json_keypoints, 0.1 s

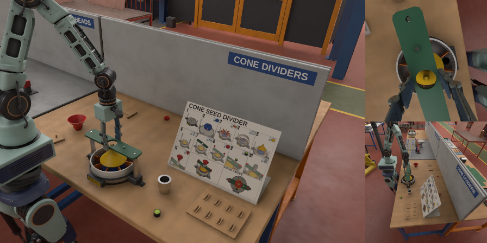R 294 -199 999, 0 -1 -100, -100 0 0, 57. Base. Camera -395 -971 1714, 72 46 -52, 56 -83 5
{"arm": {"points": [293.4, -197.6, 1119.1, 332.1, -198.9, 999.2, 255.3, -198.6, 999.1]}, "base": [0.0, 0.0, 0.000]}

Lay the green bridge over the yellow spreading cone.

{"arm": {"points": [293.4, -197.5, 1110.1, 327.2, -198.9, 990.2, 260.2, -198.6, 990.1]}, "base": [-0.1, -0.2, 0.000]}
